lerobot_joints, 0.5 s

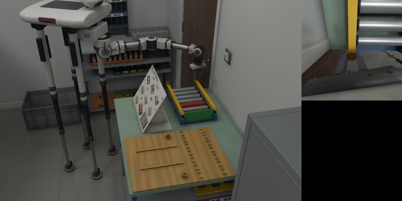R joints -42 91 94 49 -93 -88 39, 892 205 111, 0 0 -100, -71 -70 0, 27. Torso joints 681. Base. Camera 1231 -1741 1169, -29 79 -54, 94 33 -2
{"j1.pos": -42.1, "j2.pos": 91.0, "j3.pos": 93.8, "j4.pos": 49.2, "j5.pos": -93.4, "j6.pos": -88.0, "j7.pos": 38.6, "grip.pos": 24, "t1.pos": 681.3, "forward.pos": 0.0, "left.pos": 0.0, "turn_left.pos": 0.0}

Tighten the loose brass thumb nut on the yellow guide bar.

{"j1.pos": -42.1, "j2.pos": 90.9, "j3.pos": 93.5, "j4.pos": 49.2, "j5.pos": -93.3, "j6.pos": -88.1, "j7.pos": 33.6, "grip.pos": 36, "t1.pos": 681.3, "forward.pos": 0.1, "left.pos": 0.0, "turn_left.pos": 0.0}
